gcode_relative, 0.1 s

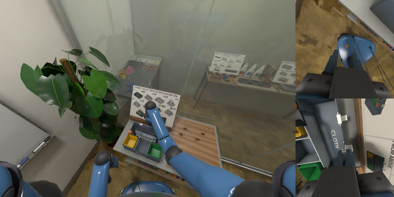R 550 -20 202, 0 0 -100, 94 -34 0, 10. L 268 234 132, 5 0 -100, 10 -100 0, 36. Base. Camera 112 1 936, 71 0 -71, 0 -100 0

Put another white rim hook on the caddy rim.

T1 G91 G1 X0.3 Y0.1 Z-3.4 A0.0 B0.0 C0.0 S0.0
